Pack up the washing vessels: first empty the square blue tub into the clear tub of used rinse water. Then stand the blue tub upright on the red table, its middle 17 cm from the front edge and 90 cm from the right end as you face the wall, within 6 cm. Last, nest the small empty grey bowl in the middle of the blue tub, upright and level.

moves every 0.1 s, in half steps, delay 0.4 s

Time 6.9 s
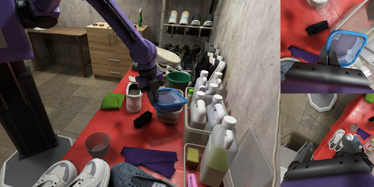C533 R394519328500600500586500552094e310463329 L518596383524597501590477536010e446483393

hold
hold
L500496500496500501500
L499492498491500505500
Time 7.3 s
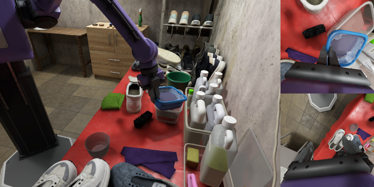C533 R394519328500600500586500552094e310463329 L519596386524597502590477537010e447483394

L499488498483500507500
L499486498478500510500
L500484500476500511500
L500484500478500510500
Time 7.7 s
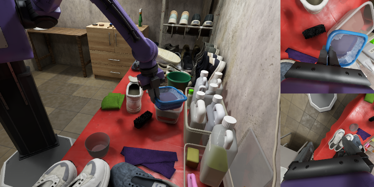C533 R394519328500600500586500552094e310463329 L519596386524597501590478537010e448483396

L500484500480500510500
L500484500481500507500
L500486500481500507500
L501486502481500507500
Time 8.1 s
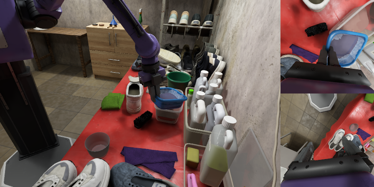C533 R394519328500600500586500552094e310463329 L519594386517598490591488539010e452480406

L501486504481498507500
L501486504481500507500
L502486506481500505500
L501486504481500505500
